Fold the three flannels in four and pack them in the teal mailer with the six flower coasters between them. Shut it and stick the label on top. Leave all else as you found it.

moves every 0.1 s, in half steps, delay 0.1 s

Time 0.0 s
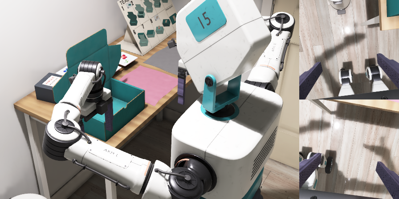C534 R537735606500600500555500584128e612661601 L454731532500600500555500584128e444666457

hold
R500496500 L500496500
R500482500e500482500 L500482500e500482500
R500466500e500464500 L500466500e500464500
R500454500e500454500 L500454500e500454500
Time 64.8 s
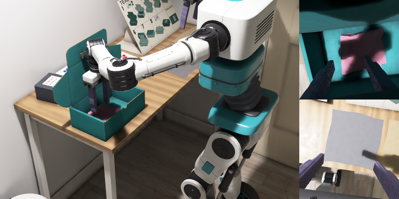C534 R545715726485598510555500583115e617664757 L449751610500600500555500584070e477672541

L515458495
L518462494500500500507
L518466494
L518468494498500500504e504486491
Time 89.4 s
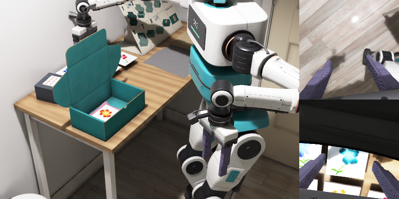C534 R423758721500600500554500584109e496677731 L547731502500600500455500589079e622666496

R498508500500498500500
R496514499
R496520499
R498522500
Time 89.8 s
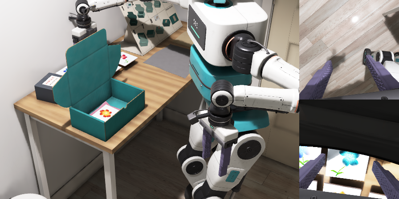C534 R422761721500600500553500584109e496678730 L547731502500600500455500589079e622666496

R500522500
R500516502
R500510500
hold
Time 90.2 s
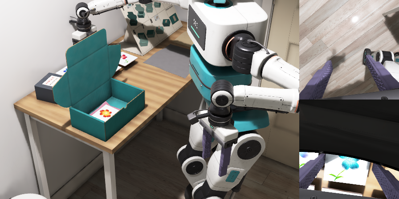C534 R422764721500600500554500584109e495679729 L547731502500600500455500589079e622666496

hold
hold
R498498500500500500479
R497498497
R499500498
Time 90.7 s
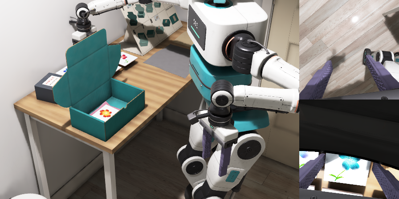C534 R422764721500600500554500584109e495679729 L547731502500600500455500589079e622666496

hold
hold
hold
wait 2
R500486500
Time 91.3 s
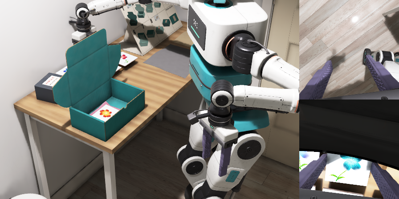C534 R422764721500600500553500585099e495679729 L547731502500600500455500589079e622666496

R502470499
R509462498
R517462498
R532466495500502498500
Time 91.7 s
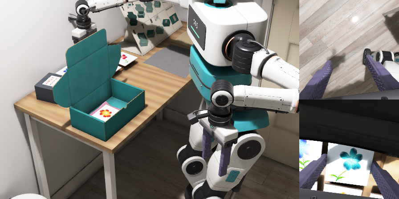C534 R423760720500600500553500585099e496677731 L547731502500600500455500589079e622666496

R545472492
R554480490
R560484489498502500500
R567490487
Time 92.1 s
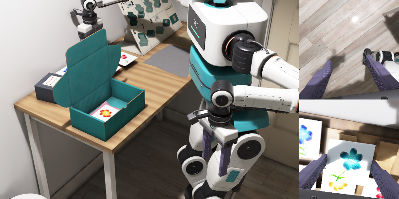C534 R432753719500600501554499584099e504674738 L547731502500600500455500589079e622666496

R571496486
R573498484
R578498483
R579498479
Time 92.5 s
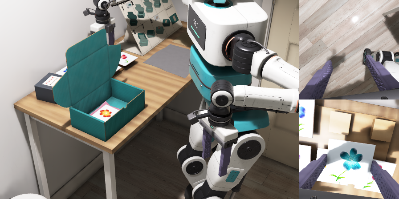C534 R449752715500600500555500584099e518671747 L547731502500600500455500589079e622666496

R580498473
R578500465
R577502458
R578502454
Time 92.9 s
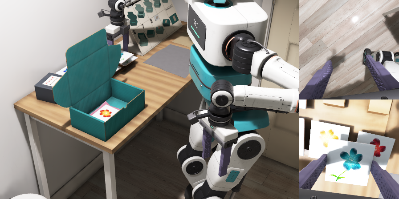C534 R466752709500600500555500584099e528669751 L547731502500600500455500589079e622666496

R579502451
R575504443
R570504438
R567506431
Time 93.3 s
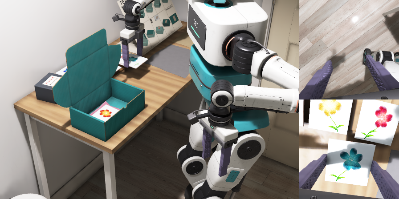C534 R481752699500600500555500584099e532668752 L547731502500600500455500589079e622666496

R558502427
R524484423
R488464419e415518468
R470456417e404514455
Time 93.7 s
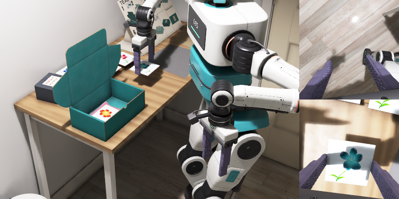C534 R493752684500600500555500584099e525671750 L547731502500600500455500589079e622666496

R465456420e405508447
R463460422e411506440
R456464422e418502438
R452478421e424500431
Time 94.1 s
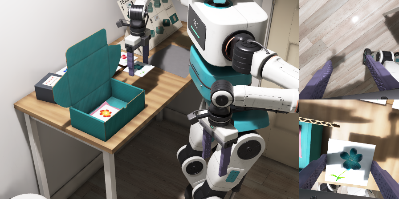C534 R484742664501600500555499584099e499673735 L547731502500600500455500589079e622667496

R451492421e431506427
R450498423e439508424
R450500425e449506429
R451498427
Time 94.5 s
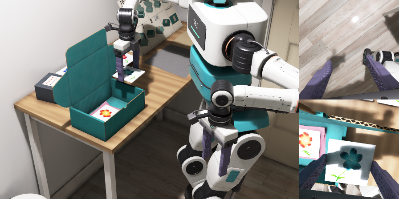C534 R475740649501600501555499584099e488674722 L547731502500600500455500589079e622666496

R453500430
R452506433
R455512436
R459516439
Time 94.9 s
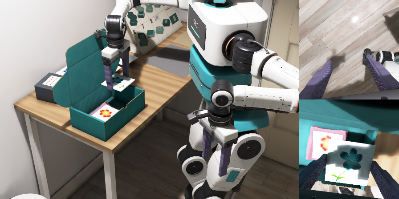C534 R464740633501600500555499584099e480675706 L547731502500600500455500589079e622666496

R462520444
R469530458
R480542473
R491550486
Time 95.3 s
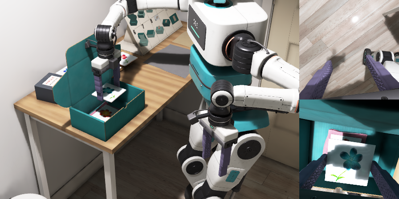C534 R456745621501600500555499584099e476677693 L547731502500600500455500589079e622666496

R496554493
R499552498
R500546500
R502540500
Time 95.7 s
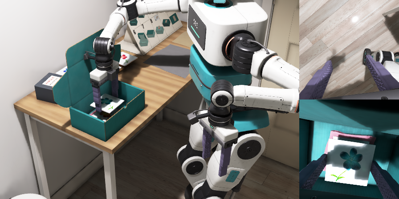C534 R455757619500600500555500584099e476682691 L547731502500600500455500589079e622666496

R500534500
R500520500
R500506500
hold
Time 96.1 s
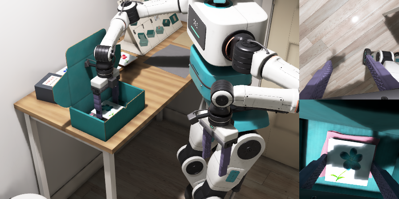C534 R455764619500600500555500584099e477686690 L547731502500600500455500589079e622666496

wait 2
R500502500
R500506500
R500510500
R500510500
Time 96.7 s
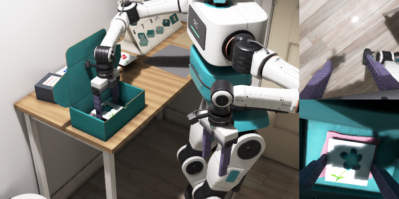C534 R455765619500600500555500584099e477686690 L547731502500600500455500589079e622666496

R500510500
R499510498
R499510498
R500508500
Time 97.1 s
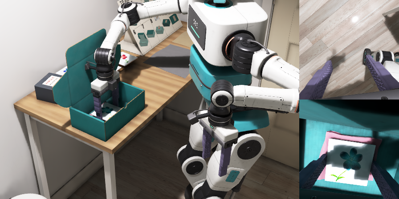C534 R455767619500600500555500584099e477687690 L547731502500600500455500589079e622666496

hold
hold
hold
R498500500500500500510
hold
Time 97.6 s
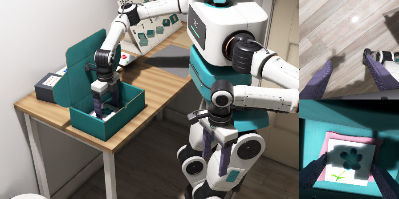C534 R455768619500600500555500584099e477688689 L547731502500600500455500589079e622666496

R500500500
hold
hold
hold
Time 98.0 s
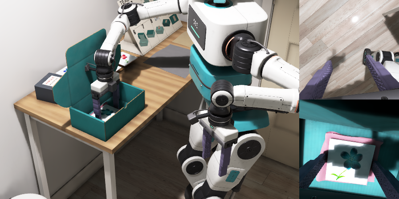C534 R455768619500600500555500584109e477688689 L547731502500600500455500589079e622666496

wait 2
R500498500
R500482500
R500464500
R500454500
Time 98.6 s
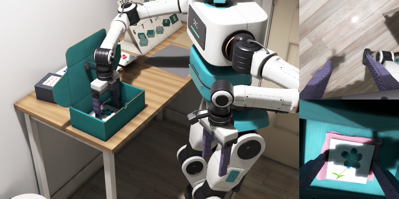C534 R454764619500600500555500584109e477686690 L547731502500600500455500589079e622666496

R502448500
R500440500
R501436502
R511436515
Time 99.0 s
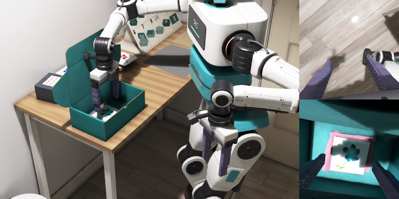C534 R455752619500600500555500584109e476680691 L547731502500600500455500589079e622666496

R522440530
R533452545
R540468558
R548482569
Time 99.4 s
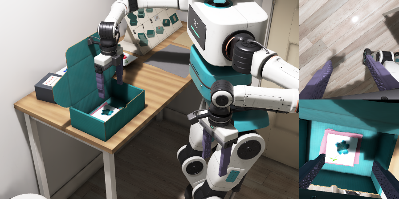C534 R460742627500600500555501584109e477676698 L547731502500600500455500589079e622666496

R550490575
R553496580
R555500582
R556502585502500499500
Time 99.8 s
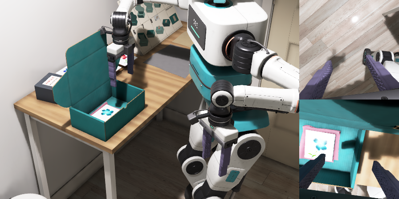C534 R471739643499600499555501584109e484675715 L547731502500600500455500589079e622666496

R558504585
R556514587
R552524588
R547536589
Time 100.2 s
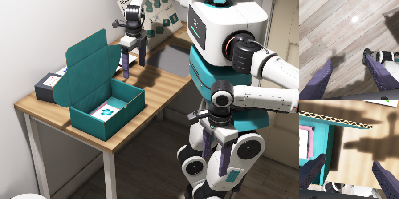C534 R483742662499600500555500584109e498674733 L547731502500600500455500589079e622666496

R541546590
R534550592
R522544591
R486524589
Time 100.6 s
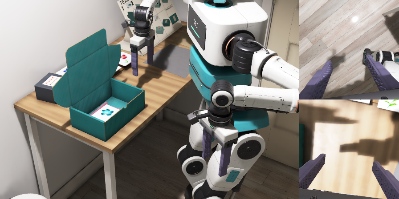C534 R492751682500600500555500584109e520671748 L547731502500600500455500589079e622666496

R446504584
R423494575
R415492565
R412492553
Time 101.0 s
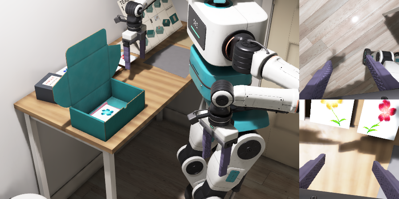C534 R480752700500600500555500584109e531668752 L547731502500600500455500589079e622666496

R408494544
R405496531
R406498517502500500503e439510478
R408498497
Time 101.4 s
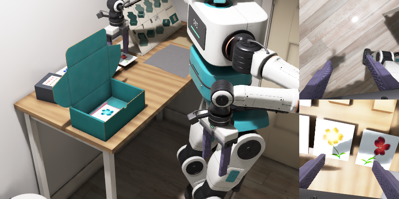C534 R457751708501600500555500584109e519671747 L547731502500600500455500589079e622666496

R408498483501500502504
R411500475
R415500476500500502506
R421500478
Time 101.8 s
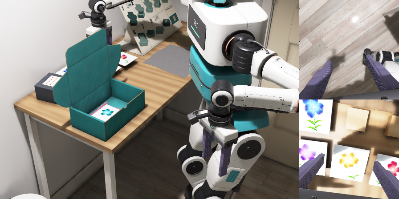C534 R438751704501600500555500584115e503674738 L547731502500600500455500589079e622666496

R424500480501500502500
R430502482
R436504483
R440504484
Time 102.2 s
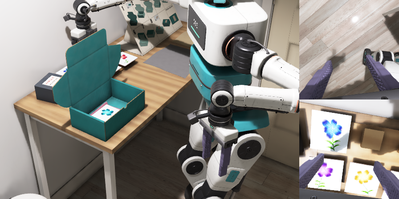C534 R424751700501600500555499584115e494675729 L547731502500600500455500589079e622666496

R443504487
R451504489
R461504491
R479502495
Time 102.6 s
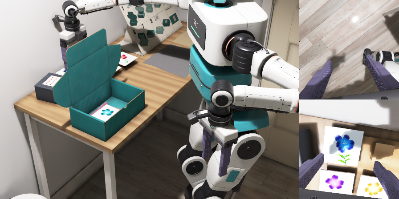C534 R413752697501600500555500584115e485677717 L547731502500600500455500589079e622666496

R492500498
hold
hold
R492512500500500500497
R482526500500500500494
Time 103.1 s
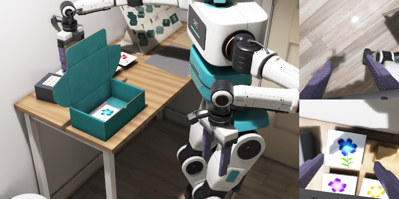C534 R410753697500600500555500584115e483677713 L547731502500600500455500589079e622666496

R476538497
R476542498
R486540499
R496534501
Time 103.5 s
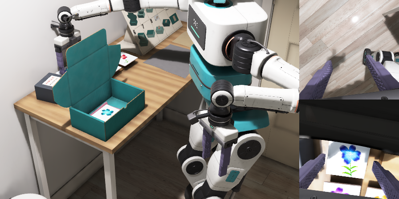C534 R406760697500600500555500584109e480680705 L547731502500600500455500589079e622666496

R500520502
hold
hold
R500500500
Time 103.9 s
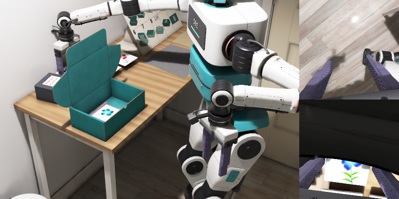C534 R406764697500600500555500584109e479682702 L547731502500600500455500589079e622666496

R500500500500500500479
hold
hold
hold
hold
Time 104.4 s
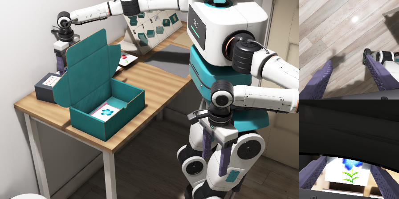C534 R406764697500600500555500584099e479682702 L547731502500600500455500589079e622666496

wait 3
R500484500
R502470499
R510464502
R519466505
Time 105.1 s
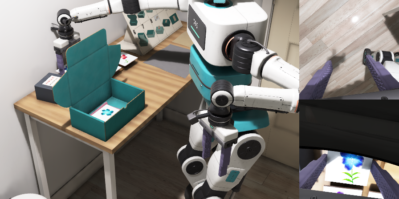C534 R407759697500600501555500584099e480680706 L547731502500600500455500589079e622666496

R535474508
R549482511498502500500
R558484514
R563482512
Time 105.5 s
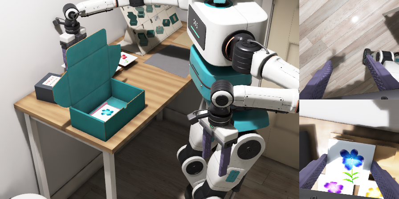C534 R414755699499600500555500583099e485678717 L547731502500600500455500589079e622666496

R567486513
R569490514
R574494517e553484555
R577498520
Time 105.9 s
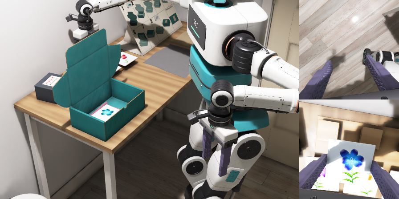C534 R431752703499600500555500583099e499675734 L547731502500600500455500589079e622666496

R579498520
R581498521
R585498522
R588498520
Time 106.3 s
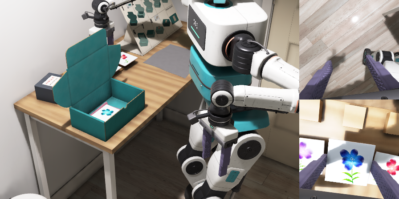C534 R447752707499600500555500583099e510673742 L547731502500600500455500589079e622667496

R587500506
R587500489
R588502475
R587502463
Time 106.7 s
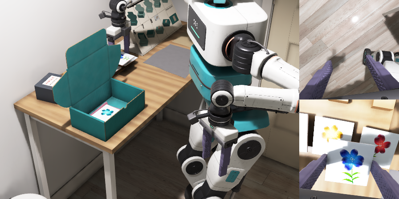C534 R466752707499600500555500583099e525670750 L547731502500600500455500589079e622667496

R585502454
R582504447
R575506435
R562504426
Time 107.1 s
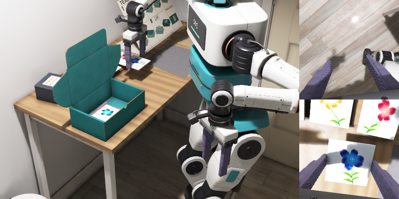C534 R484753696499600500555500583099e532668752 L547731502500600500455500589079e622667496

R538492423
R511476418
R488464417e412516463
R474456418
